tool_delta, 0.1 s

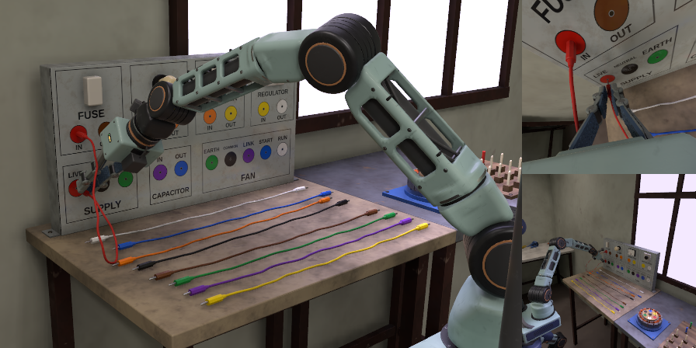R -330 390 1263, -65 65 40, 71 32 63, 11. Base. Camera 504, 1 28 96, 100 -2 0

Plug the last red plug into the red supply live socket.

R504500503501500500489 B500500500
